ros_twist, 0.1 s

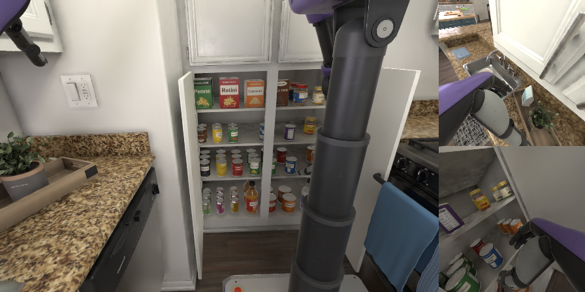R -220 -693 594, 41 -78 -47, -88 -47 1, 93, tips 26 22 218, 37 141 220, 7 141 219, -22 142 213, -48 146 191. L 784 100 1280, 39 -47 -79, -39 -86 32, 168, tips 26 19 216, 37 -182 218, 7 -183 219, -22 -184 213, -49 -181 180. Camera 338 549 1301, 0 -92 -39, -100 1 -3

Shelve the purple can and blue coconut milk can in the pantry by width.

finished: true
